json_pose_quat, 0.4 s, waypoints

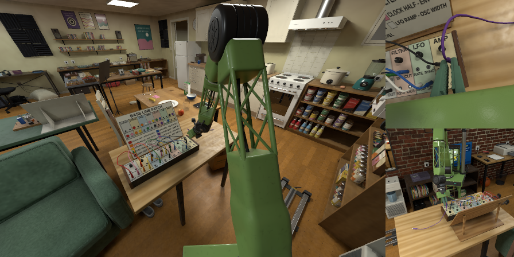R 776 185 894, 46 35 -82, 60 -80 0, 9. Base. Head -2 35. Camera 29 192 1493, 82 -3 -57, -3 -100 0
{"arm": {"position": [0.776, 0.185, 0.894], "rotation": [0.095, -0.904, -0.300, -0.288], "gripper": 0.009}, "base": [0.000, 0.000, 0.000], "head": [-0.033, 0.605]}

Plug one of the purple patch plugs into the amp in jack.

{"arm": {"position": [0.776, 0.186, 0.887], "rotation": [0.095, -0.904, -0.300, -0.289], "gripper": 0.000}, "head": [-0.035, 0.606]}
